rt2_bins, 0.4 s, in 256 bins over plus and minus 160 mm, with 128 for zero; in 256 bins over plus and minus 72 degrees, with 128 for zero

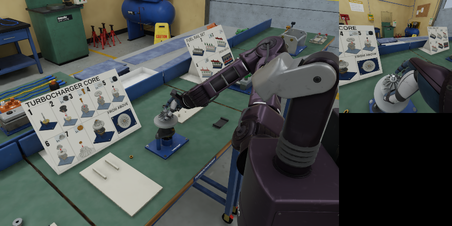R 325 -501 167, 61 2 -79, 8 -100 3, 38, tips 12 5 104, 12 74 105, 6 37 59, -8 34 52, -18 33 47. Base. Camera 252 360 716, 6 -84 -54, -100 -5 -3

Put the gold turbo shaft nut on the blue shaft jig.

0 129 128 131 128 128 128 136 128 128 128 128 128 128 128 128 129 128 128 130 128 128 128 128 128 128
